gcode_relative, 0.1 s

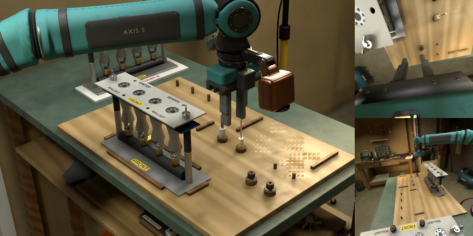R 757 -219 1038, -1 0 -100, 97 24 -1, 32. Camera 218 -1101 1608, 37 79 -48, 89 -44 -5

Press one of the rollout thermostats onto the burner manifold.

G91 G1 X7.3 Y-3.9 Z-23.4 A0.0 B0.0 C6.4 S32.5
